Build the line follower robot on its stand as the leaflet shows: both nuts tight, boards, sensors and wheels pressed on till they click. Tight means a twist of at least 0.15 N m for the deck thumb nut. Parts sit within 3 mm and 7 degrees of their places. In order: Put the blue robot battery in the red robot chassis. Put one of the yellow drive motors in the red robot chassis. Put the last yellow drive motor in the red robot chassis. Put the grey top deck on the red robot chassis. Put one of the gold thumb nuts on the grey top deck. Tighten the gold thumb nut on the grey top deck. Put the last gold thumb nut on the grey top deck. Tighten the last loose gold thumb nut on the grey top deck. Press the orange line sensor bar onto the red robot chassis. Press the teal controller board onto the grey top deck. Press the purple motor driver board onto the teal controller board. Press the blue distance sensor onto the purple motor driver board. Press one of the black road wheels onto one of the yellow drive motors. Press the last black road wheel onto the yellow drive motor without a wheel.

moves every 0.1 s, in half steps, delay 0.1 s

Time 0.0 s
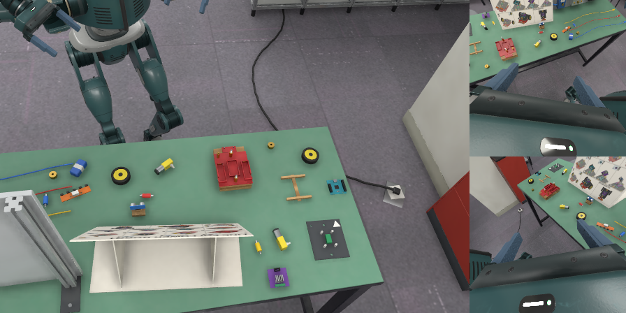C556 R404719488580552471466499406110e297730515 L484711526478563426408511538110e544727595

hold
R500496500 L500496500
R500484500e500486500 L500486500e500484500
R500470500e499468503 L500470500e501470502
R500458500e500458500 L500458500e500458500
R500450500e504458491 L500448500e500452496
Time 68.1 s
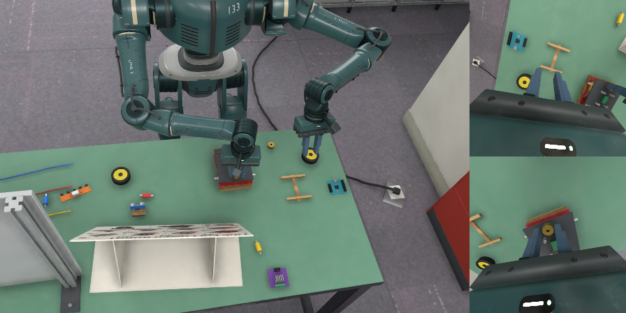C556 R534781421500600500404500473028e460733437 L588762431509595469404500473025e633714505

R500498500500382500500
R500500500500378500500
R500500500500378500500
R500500500502380499500
R500500500502380499500
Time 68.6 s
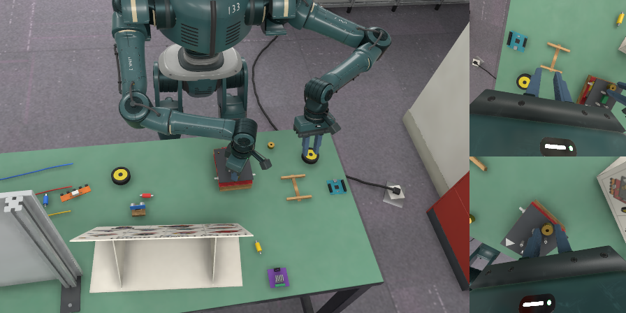C556 R534781421500600500481500402028e459727435 L588762431509595469404500473025e633714505

R500500500500380500500
R500500500500378500500
R500500500500380500500
R499498498500380500500e501492497
R500500500501378502500
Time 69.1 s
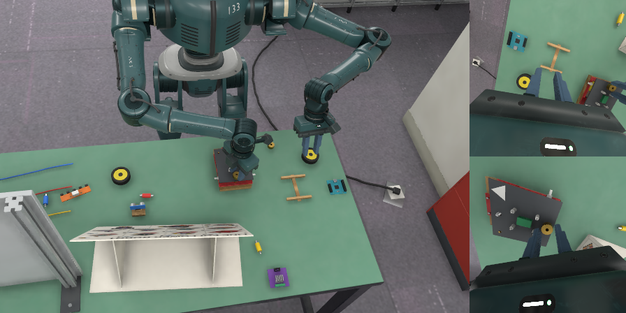C556 R533781421500600499579499439028e459723434 L588762431509595469404500473025e633714505

R500500500503378501500
R500500500502382499500
R500500500500382500500
R500500500500380500500
R500502500500380500500
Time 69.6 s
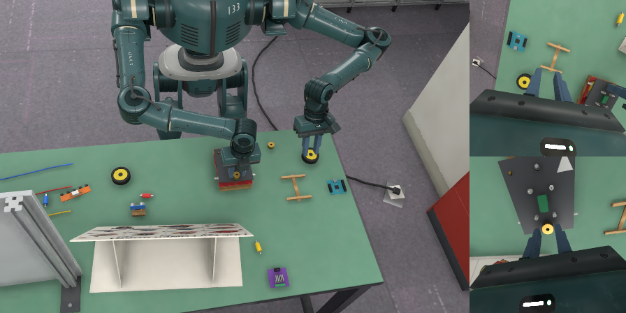C556 R533781421500600499589500546028e459719433 L588762431509595469404500473025e633714505

R500506500500384500500
R500512500501406502500
R500518500501434502500
R500514500500464500500
R500506500500488500472
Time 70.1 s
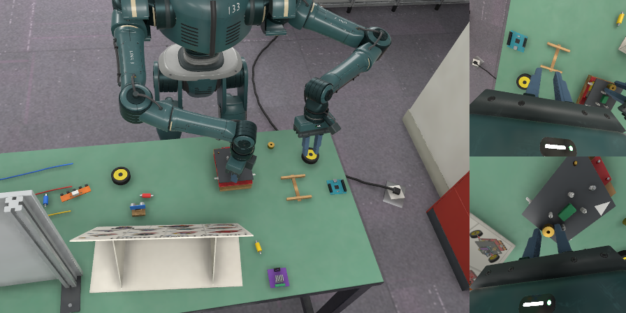C556 R533784421500600499534501594027e460718433 L588762431509595469404500473025e633714505

R500500500
hold
hold
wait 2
R499500498500550500500
R499500498500600500500
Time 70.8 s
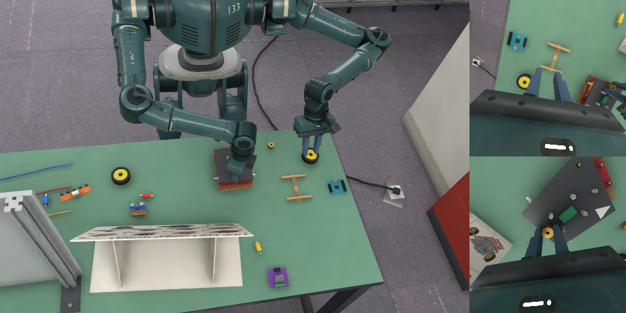C556 R534784421500600500538500593022e460719433 L588762431509595469404500473025e633714505

R499500498500618500500e499516503
R499500498498620501500
R499500498498622501500
R499500498498622501500
R499500498498618501500
